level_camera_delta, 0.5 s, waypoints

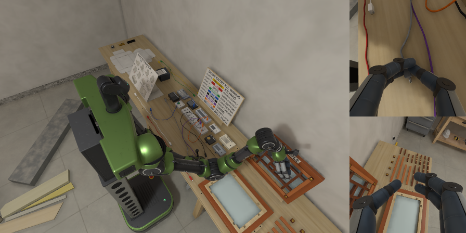R 534 878 343, 41 64 -65, -64 -30 -71, 21, tips 0 -20 146, 12 19 146, -12 19 146. L 132 1328 644, -32 76 57, 95 21 25, 0, tips 0 9 144, 12 4 142, -12 -12 146. Base. Camera 1360, 0 79 62, 100 0 0

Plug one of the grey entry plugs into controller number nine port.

R500500500t500500499i500500500m500501500 L501515497504500509500t500484493i500505497m500524487 B500500500
